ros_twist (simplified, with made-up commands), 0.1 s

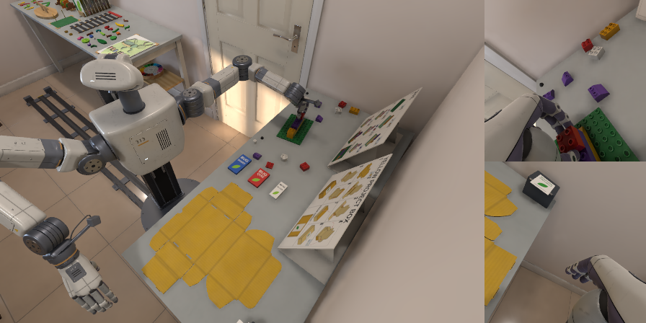R 462 -379 130, 0 1 -100, 100 0 0, 96, tips 15 -12 123, 21 106 124, 4 106 125, -13 107 122, -28 104 102. L 314 684 63, -2 2 -100, 28 -96 -2, 25, tips 15 -27 124, 24 -67 125, 6 -66 126, -11 -43 56, -22 -42 51. Base. Camera 882 -186 930, -48 40 -78, 66 75 -2

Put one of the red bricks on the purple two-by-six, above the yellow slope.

right_twist: {linear: {x: 0.000, y: 0.000, z: 0.000}, angular: {x: 0.00, y: 0.00, z: 0.00}}
right_gripper: {position: 0.096}
right_thumb: {thumb_x: 0.000, thumb_y: 0.000, thumb_z: 0.000}
right_index: {index_x: 0.000, index_y: 0.000, index_z: 0.000}
right_middle: {middle_x: 0.000, middle_y: 0.000, middle_z: 0.000}
right_ring: {ring_x: 0.000, ring_y: 0.000, ring_z: 0.000}
right_little: {little_x: 0.000, little_y: 0.000, little_z: 0.000}
left_twist: {linear: {x: 0.002, y: 0.001, z: 0.030}, angular: {x: 0.00, y: 0.00, z: 0.00}}
left_gripper: {position: 0.011}
left_thumb: {thumb_x: -0.005, thumb_y: 0.070, thumb_z: 0.039}
left_index: {index_x: 0.005, index_y: -0.042, index_z: 0.015}
left_middle: {middle_x: 0.004, middle_y: -0.047, middle_z: 0.022}
left_ring: {ring_x: 0.000, ring_y: 0.000, ring_z: 0.000}
left_little: {little_x: 0.000, little_y: 0.000, little_z: 0.000}
cmd_vel: {linear: {x: 0.000, y: 0.000}, angular: {z: 0.00}}
